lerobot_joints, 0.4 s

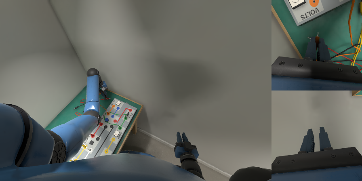R joints 0 -61 144 0 -21 0, 284 -215 187, 87 0 -49, 0 100 0, 18. L joints 19 26 74 9 -112 22, 532 333 75, -16 -21 -97, -62 79 -7, 10. Torso joints 737. Base. Camera 101 12 832, 57 9 -82, 16 -99 0
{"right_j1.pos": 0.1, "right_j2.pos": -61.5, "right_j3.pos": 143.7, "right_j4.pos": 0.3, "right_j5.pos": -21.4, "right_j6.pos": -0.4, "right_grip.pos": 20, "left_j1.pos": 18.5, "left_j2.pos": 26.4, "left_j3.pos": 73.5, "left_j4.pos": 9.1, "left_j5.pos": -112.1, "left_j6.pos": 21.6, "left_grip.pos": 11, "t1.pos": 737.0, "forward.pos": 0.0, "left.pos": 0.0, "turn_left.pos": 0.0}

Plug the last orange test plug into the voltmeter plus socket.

{"right_j1.pos": 0.3, "right_j2.pos": -61.5, "right_j3.pos": 143.7, "right_j4.pos": 0.6, "right_j5.pos": -21.3, "right_j6.pos": -0.7, "right_grip.pos": 20, "left_j1.pos": 13.4, "left_j2.pos": 13.5, "left_j3.pos": 97.0, "left_j4.pos": 2.6, "left_j5.pos": -105.9, "left_j6.pos": 24.2, "left_grip.pos": 0, "t1.pos": 737.0, "forward.pos": 0.2, "left.pos": 0.0, "turn_left.pos": 0.0}
